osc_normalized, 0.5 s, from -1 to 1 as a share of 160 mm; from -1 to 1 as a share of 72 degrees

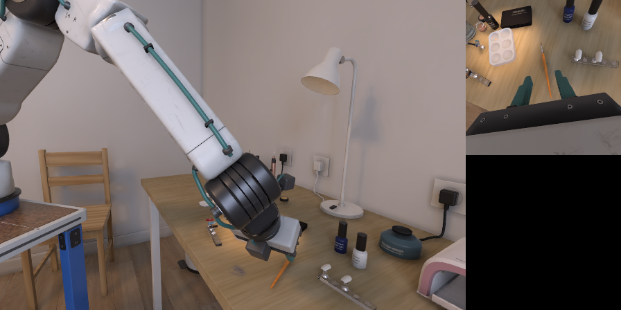R 319 -750 814, 64 -20 -74, -30 -96 0, 46. Camera -126 -770 1079, 95 25 -17, 26 -97 2

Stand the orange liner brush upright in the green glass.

[0.118, -0.061, -0.234, -0.002, -0.006, 0.000, 0.16]
